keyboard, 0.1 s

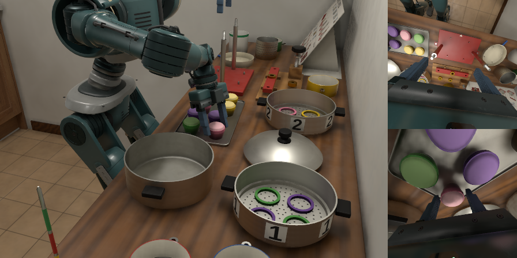R 64 517 929, 22 95 -24, 74 0 67, 62. L 108 254 1337, 0 100 0, 32 0 95, 110. Base. Camera 552, 0 49 87, 100 0 0

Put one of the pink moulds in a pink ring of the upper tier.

-
